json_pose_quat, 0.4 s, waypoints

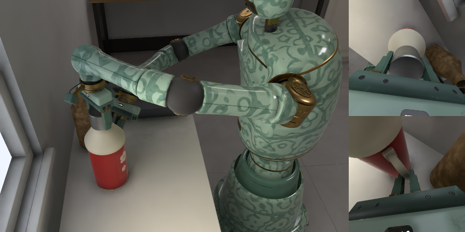R 621 58 839, 38 58 -72, 84 -55 0, 13. L 634 159 998, -1 2 -100, 65 -76 -2, 66. Base. Camera 441 942 1688, -3 -75 -66, -100 4 0
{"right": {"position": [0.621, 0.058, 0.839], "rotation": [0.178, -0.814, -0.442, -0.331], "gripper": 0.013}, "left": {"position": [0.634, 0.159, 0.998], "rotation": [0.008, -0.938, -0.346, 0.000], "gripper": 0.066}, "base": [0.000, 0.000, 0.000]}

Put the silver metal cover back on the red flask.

{"right": {"rotation": [0.175, -0.815, -0.445, -0.329], "gripper": 0.000}, "left": {"position": [0.634, 0.159, 0.970], "gripper": 0.057}}
